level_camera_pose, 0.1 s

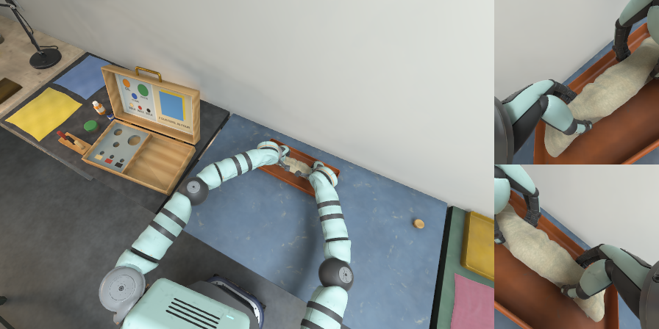R 256 884 418, -15 99 9, 50 0 87, 38, tips 13 15 105, 18 66 105, 3 66 105. L 149 886 482, 14 99 -9, -50 0 -87, 38, tips 13 -15 105, 18 -65 105, 3 -65 105. Base. Camera 910, -1 89 46, 100 1 0
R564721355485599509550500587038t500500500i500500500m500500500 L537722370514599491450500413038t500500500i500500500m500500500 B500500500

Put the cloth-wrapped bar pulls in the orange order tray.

R564722355485599508550500587024t501517496i500488498m500495499 L538722371515599492450500413023t501482497i499510499m500506499
